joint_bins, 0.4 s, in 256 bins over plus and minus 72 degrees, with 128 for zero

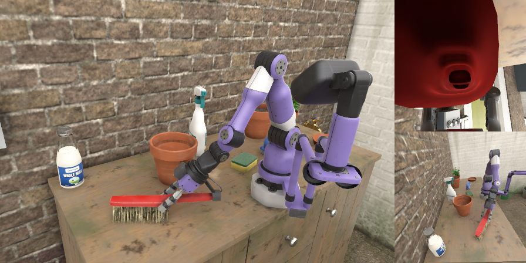R joints -44 20 135 22 -11 -151, 316 174 50, 66 13 -74, -20 98 0, 35. Camera 155 790 526, 12 -91 -39, -99 -15 4

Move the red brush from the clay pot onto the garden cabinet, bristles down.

128 128 128 128 128 128 169
